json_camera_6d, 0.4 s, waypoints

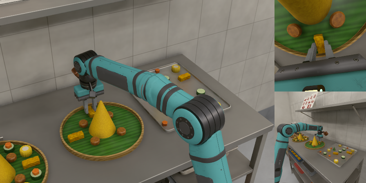R -195 73 1585, -2 81 58, -87 27 -40, 25. Base. Camera 1023, 2 -81 -58
{"arm": {"position": [-0.195, 0.073, 1.585], "rotation": [0.489, 0.515, -0.704, -0.872, 0.275, -0.405], "gripper": 0.025}, "base": [0.000, 0.000, 0.000]}

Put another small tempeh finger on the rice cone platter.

{"arm": {"position": [-0.192, 0.072, 1.587], "rotation": [0.490, 0.515, -0.703, -0.871, 0.277, -0.405], "gripper": 0.023}, "base": [0.000, 0.000, 0.000]}
